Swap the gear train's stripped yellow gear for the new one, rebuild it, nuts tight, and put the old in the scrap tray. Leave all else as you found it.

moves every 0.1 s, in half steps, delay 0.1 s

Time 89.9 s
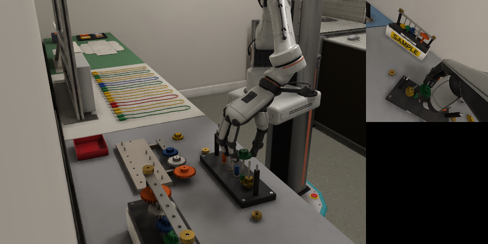C523 R541628499497600499406497465041t521536676i530598678m505598677r483593673l460595655e583528613

R477452525
R458470545
R441484560
R431492568
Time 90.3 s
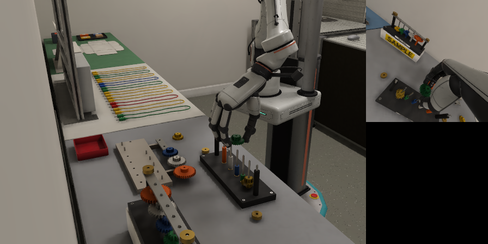C523 R532619508497600499406497465041t521536676i530598678m505598677r483593673l460595655e580522622

R428498573
R426498574
R426504574
R429512571
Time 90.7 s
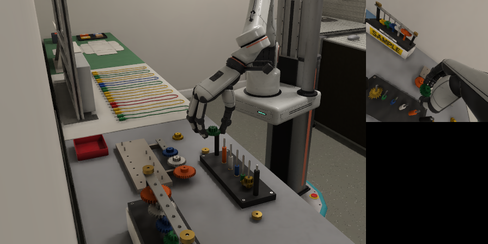C523 R516619523498600499406498465041t521536676i530598678m505598677r483593673l460595655e577517632

R432524571
R432534571
R434538568
R433538566
